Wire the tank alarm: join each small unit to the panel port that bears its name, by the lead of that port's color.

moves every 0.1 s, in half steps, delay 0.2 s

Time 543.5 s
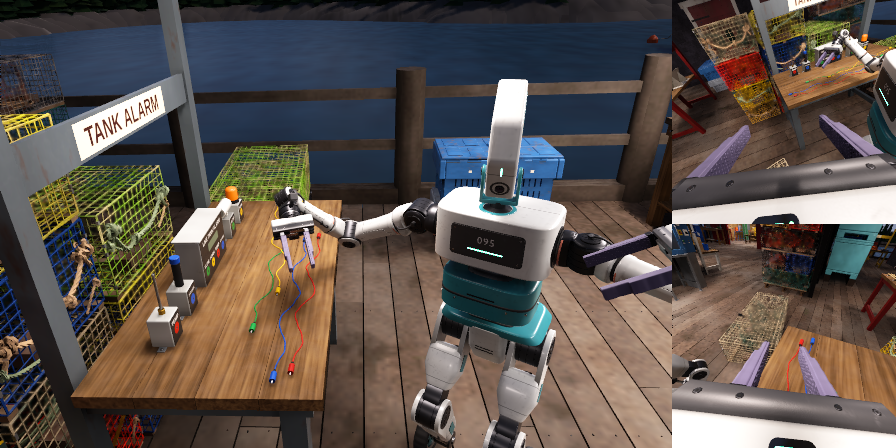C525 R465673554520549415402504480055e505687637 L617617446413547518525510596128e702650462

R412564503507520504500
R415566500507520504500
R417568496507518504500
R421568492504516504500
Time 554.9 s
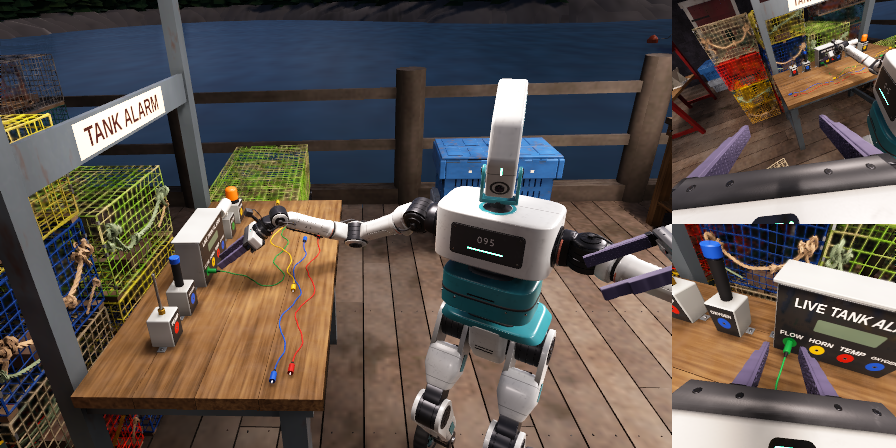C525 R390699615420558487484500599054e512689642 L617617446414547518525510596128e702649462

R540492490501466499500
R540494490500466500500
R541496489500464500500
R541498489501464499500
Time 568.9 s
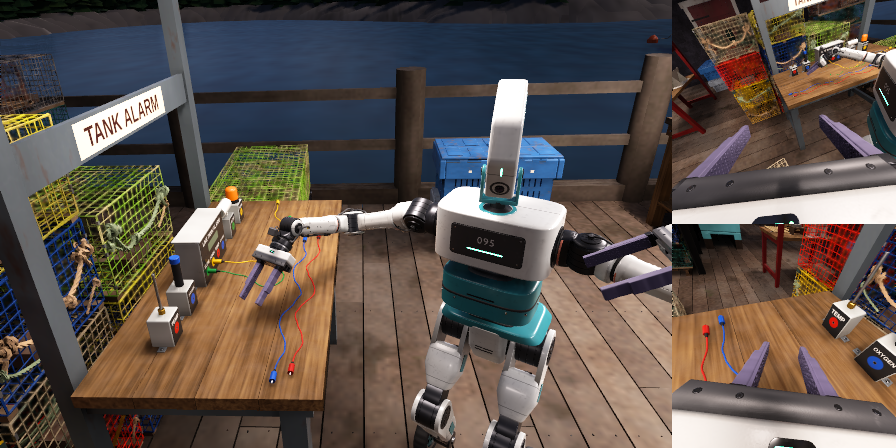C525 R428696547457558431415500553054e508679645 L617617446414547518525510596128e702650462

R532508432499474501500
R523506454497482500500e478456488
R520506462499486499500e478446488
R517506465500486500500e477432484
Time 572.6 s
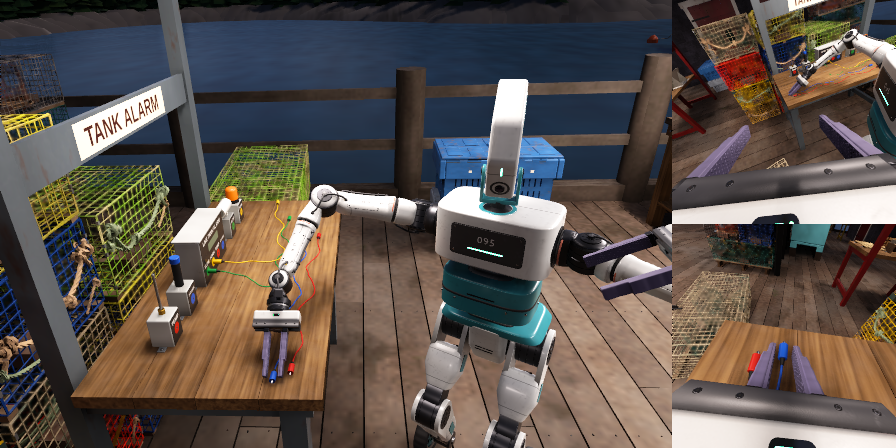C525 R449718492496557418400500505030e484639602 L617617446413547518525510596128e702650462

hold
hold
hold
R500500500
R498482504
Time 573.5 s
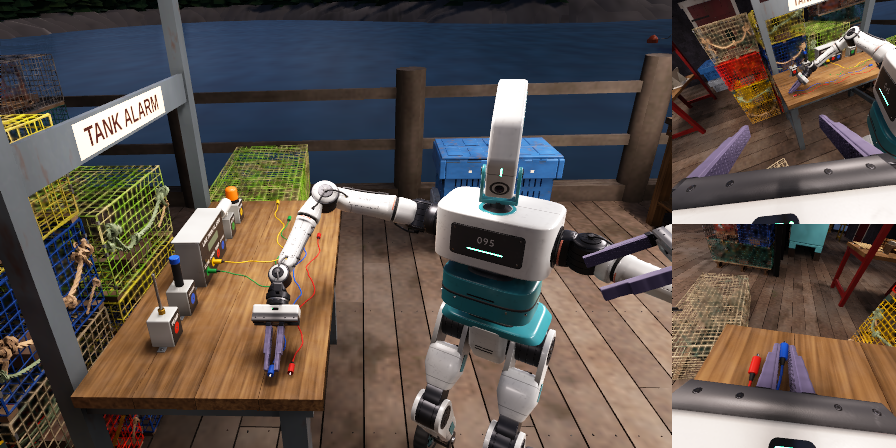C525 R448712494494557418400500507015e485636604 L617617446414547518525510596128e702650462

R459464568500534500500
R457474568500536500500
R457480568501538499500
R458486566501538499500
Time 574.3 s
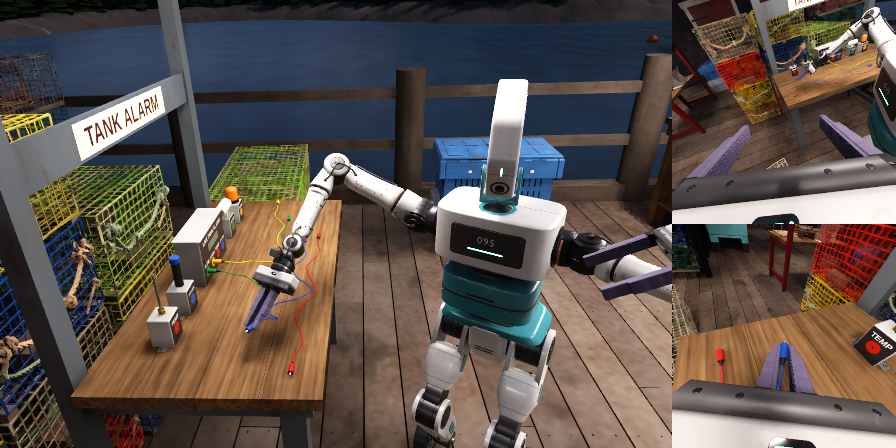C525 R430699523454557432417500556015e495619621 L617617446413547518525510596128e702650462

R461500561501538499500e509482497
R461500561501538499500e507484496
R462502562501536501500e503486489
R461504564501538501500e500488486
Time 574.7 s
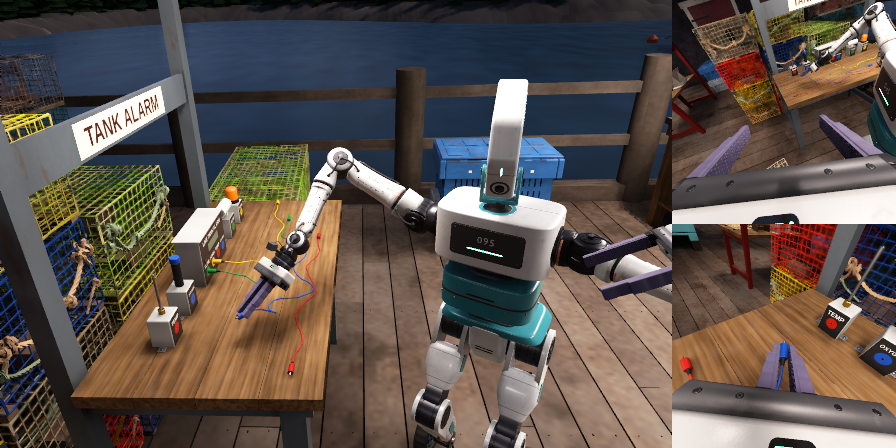C525 R421698537437557448437501577016e497614622 L617617446413547518525510596128e702650462

R460506562500538500500e498494483
R457508562500536500500
R455510566501536501500
R452514566500538500500
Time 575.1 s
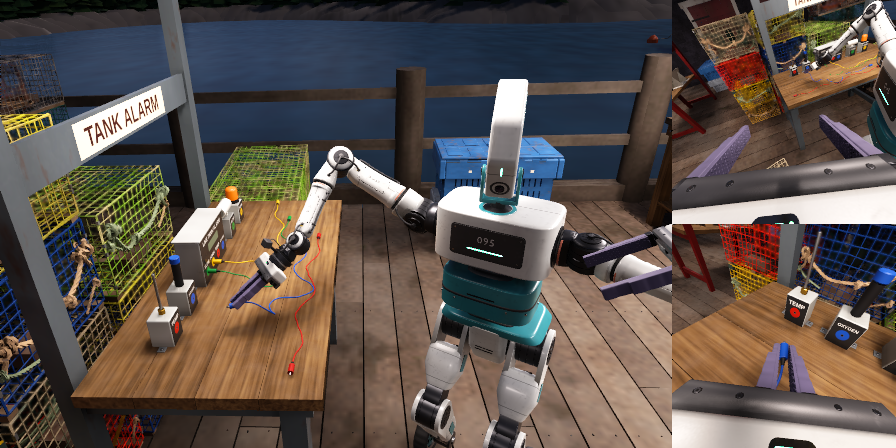C525 R414699549426557465458500591016e498612619 L617617446413547518525510596128e702650462

R448518565500538500500
R440522562500536500500
R434524559503534500500
R433524543501524501500
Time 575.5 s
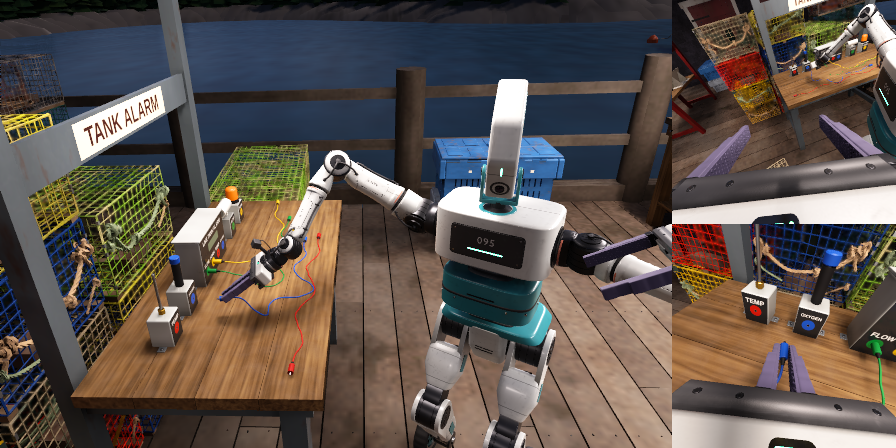C525 R401703566419557490489500599016e495614614 L617617446413547518525510596128e702650462

R435522525500514500500
R449516512
R466506504
R484500501
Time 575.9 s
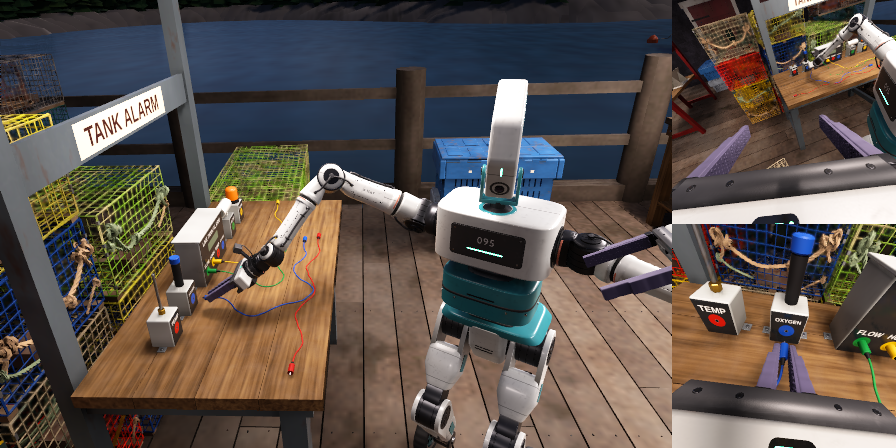C525 R386708574418558504505500600016e490620604 L617617446414547518525510596128e702650462

hold
R499498499
hold
hold
hold
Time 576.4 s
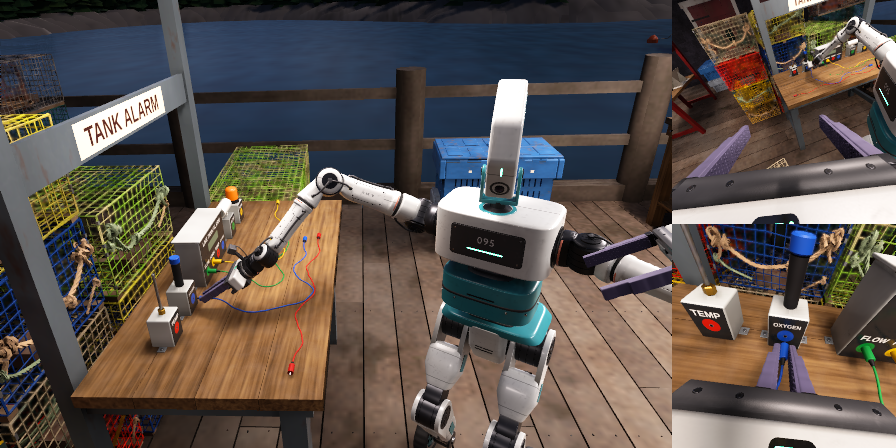C525 R383708574418557504505500600016e489622601 L617617446413547518525510596128e702650462

R493500498
R486500500
R484500501
R486500502
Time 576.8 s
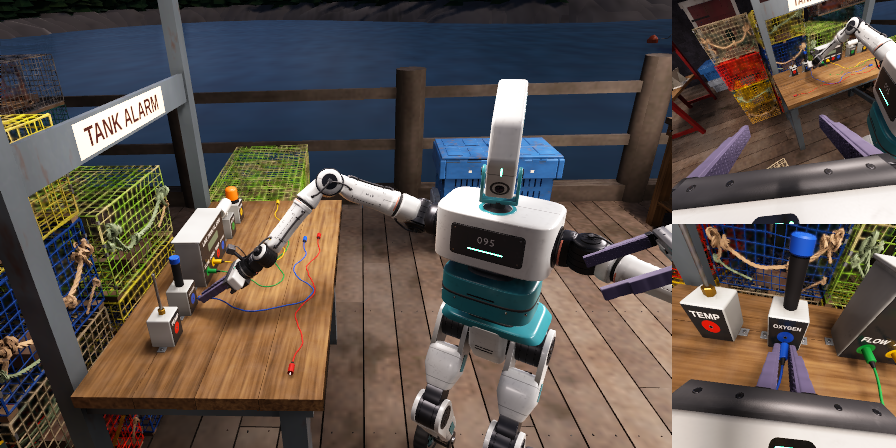C525 R383708574418557504505500600016e489623601 L617617446413547518525510596128e702650462

R487500501
R486500500
R482498501
R479498501
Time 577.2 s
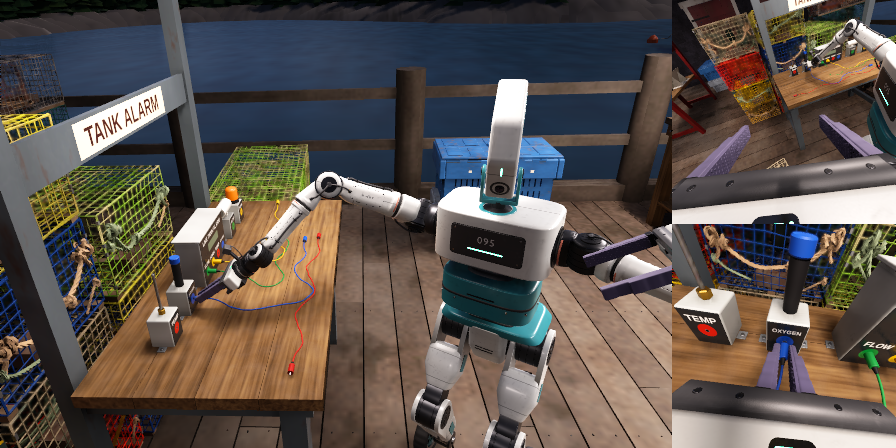C525 R379709574419558504505500600016e488624599 L617617446413547518525510596128e702650462

R474498502
R470498500
hold
hold
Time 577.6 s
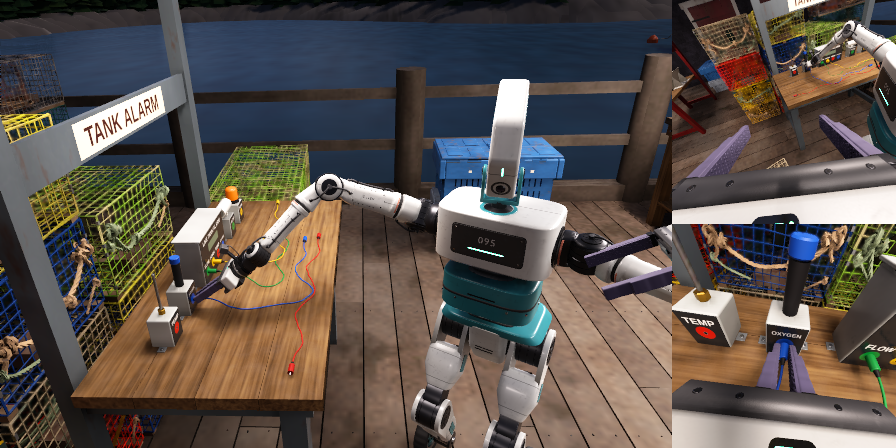C525 R378709574419559504505500600016e488625597 L618617446413547518525510596128e702650462

hold
R487496501
R494496500
R499496499
R501496499
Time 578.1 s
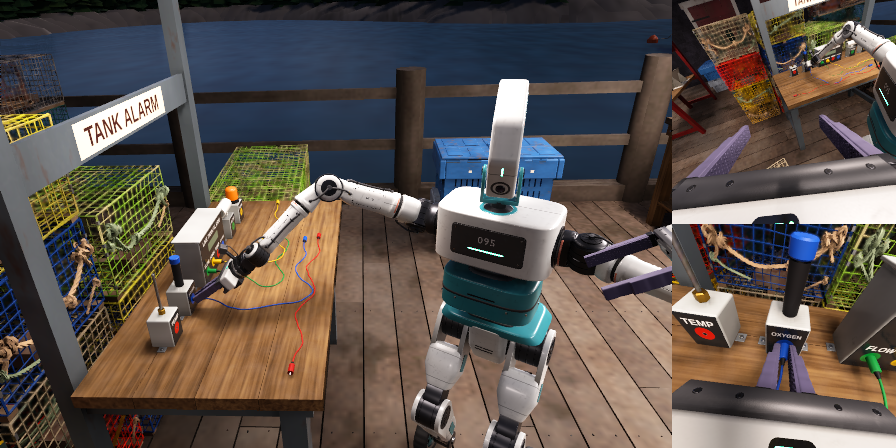C525 R377709574419559504505500600015e487625596 L617617446413547518525510596128e702650462

hold
R501496499
hold
hold
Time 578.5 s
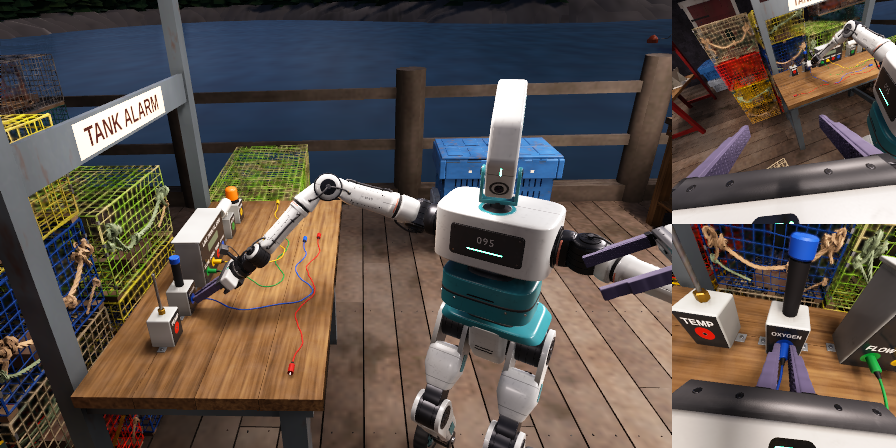C525 R378709574419558504505500600015e487625597 L617617446414547518525510596128e702650462

R503496500500500503539
hold
hold
R501496499500500500500
hold
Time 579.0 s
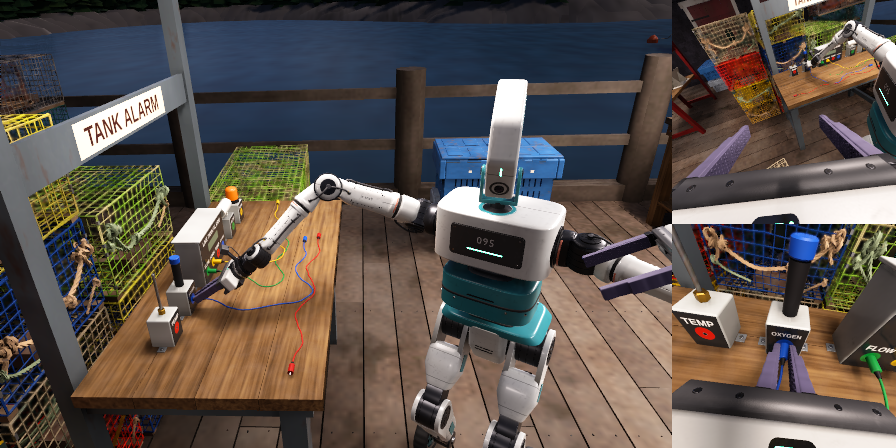C525 R378709574418557504505500600017e487625598 L617617446414547518525510596128e702650462

hold
R508492500
R523474495
R540462482500494500500
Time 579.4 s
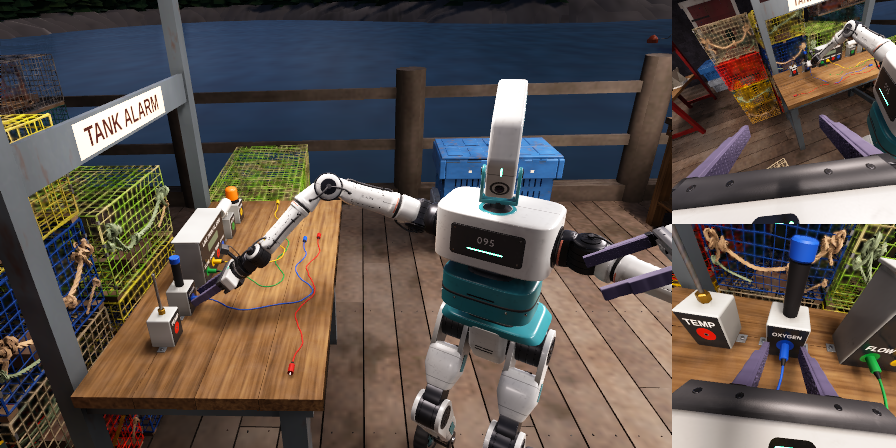C525 R378708574418557504505500600054e488625598 L617617446414547518525510596128e702650462

R558458465500484500500
R567464457500476500500
R568474453500468500500
R565484447499464499500
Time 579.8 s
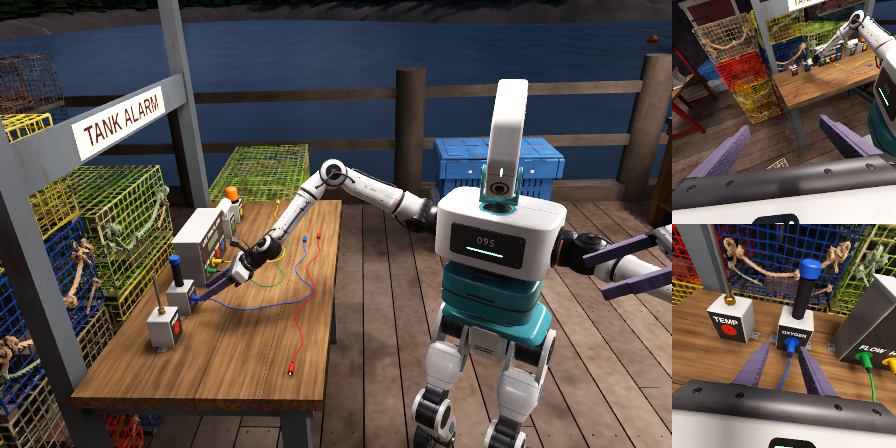C525 R386701570418557499499500600054e492617604 L617617446414547518525510596128e702650462

R563490447500464497500
R560492450501464499500
R557496452500464500500
R554498452500464500500
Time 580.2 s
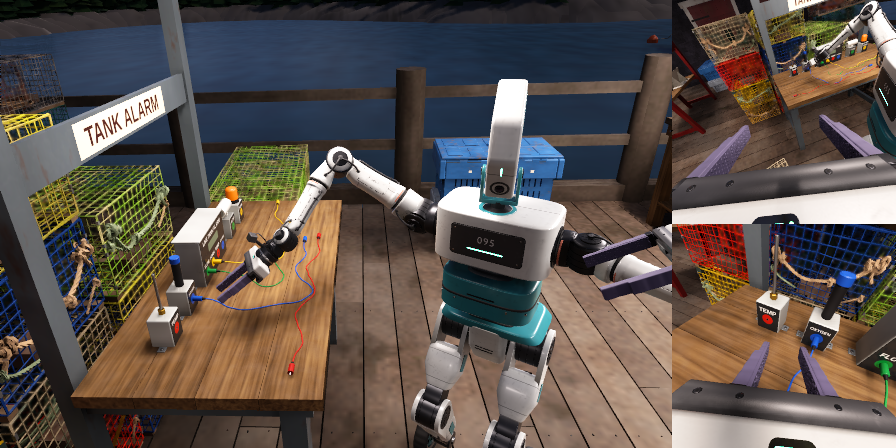C525 R403696558422557476470500595054e497611615 L617617446414547518525510596128e702650462

R554498452500464500500
R554500452499464499500
R553500454499464499500
R553502454500462500500
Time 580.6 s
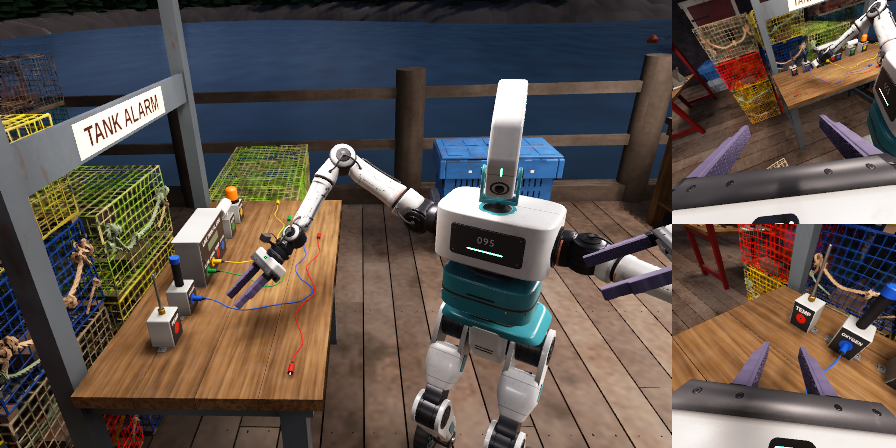C525 R415695547431557455445499583054e500612623 L617617446413547518525510596128e702650462

R553504454500464500500
R554506455500464500500
R555506454500464500500
R554506452499464499500
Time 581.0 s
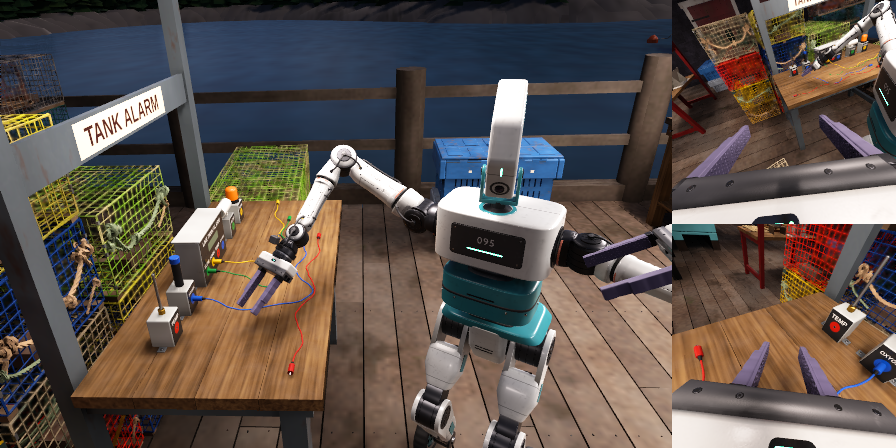C525 R426696538444557440426500568054e501614628 L617617446413547518525510596128e702650462

R555508451499464499500
R557512450500464500500
R558514448500464500500
R558516445500464500500
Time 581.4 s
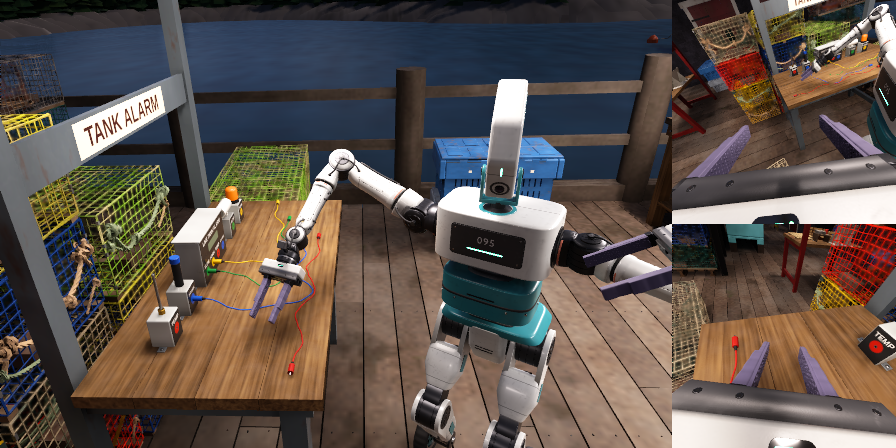C525 R440697526466557425409500541054e499618629 L617617446414547518525510596128e702650462

R561520443500464500500
R560526441500468500500e474522464
R552530441499476499500
R538532450499484499500
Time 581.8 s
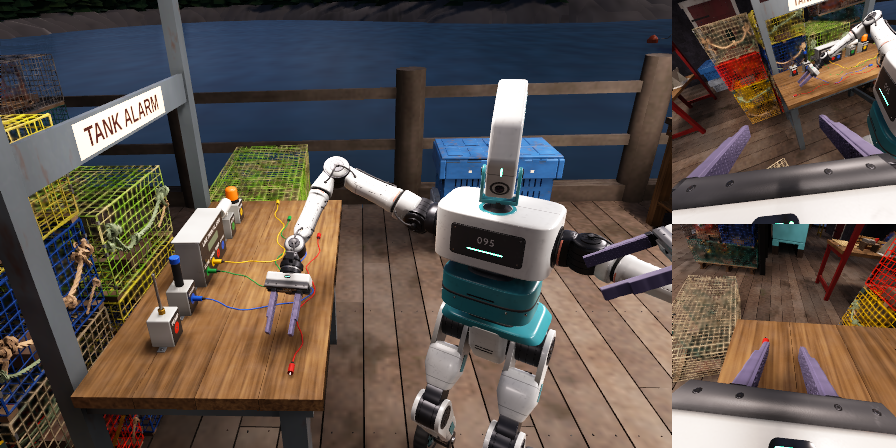C525 R452701516485558420402499518054e495623625 L617617446414547518525510596128e702650462

R520528465500494500500
R506518480
R502508493
hold
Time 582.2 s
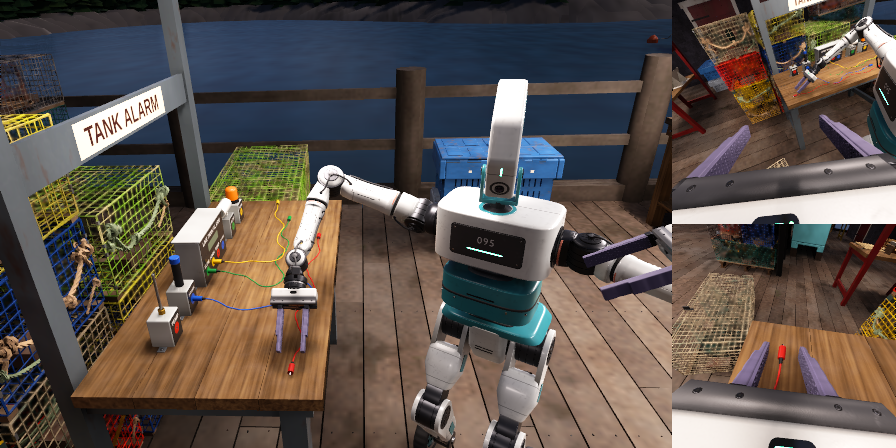C525 R460708505495558418400500506054e490628617 L617617446414547518525510596128e702650462

hold
hold
R499510493497500500476
R499522484
R499528484497500500500
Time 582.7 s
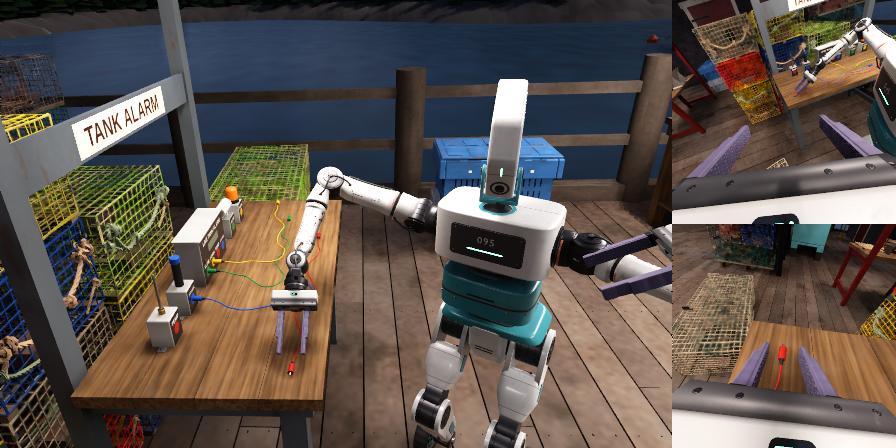C525 R461709504495558418400500506054e489629616 L617617446413547518525510596128e702650462

R500526486494500500500
R498522489
R496518493
R500514494
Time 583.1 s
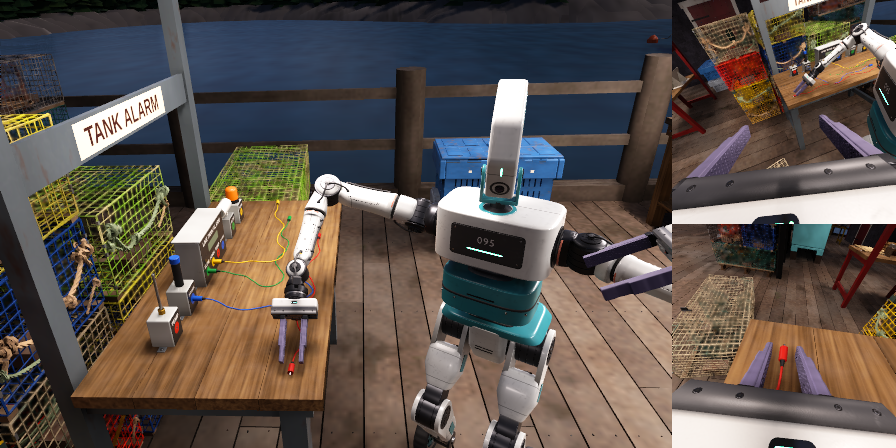C525 R461714500495555417400500506032e487636615 L617617446414547518525510596128e702650462

R500510497
R500506500
hold
hold
